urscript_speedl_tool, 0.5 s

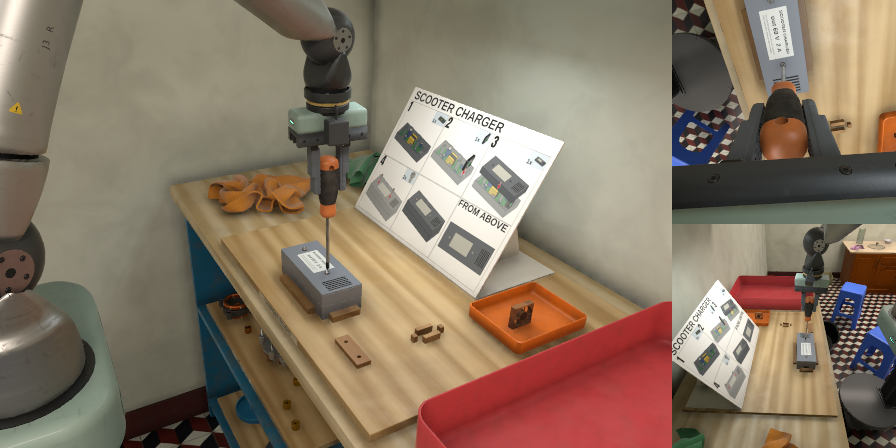R -10 358 847, 0 100 0, 93 0 38, 32. Camera 1391, 0 45 89, 100 -1 0

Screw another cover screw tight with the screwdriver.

speedl(in_tool([0.005, 0.007, 0.001, 0.00, 0.00, -2.07]), a=5)
rq_move(204)
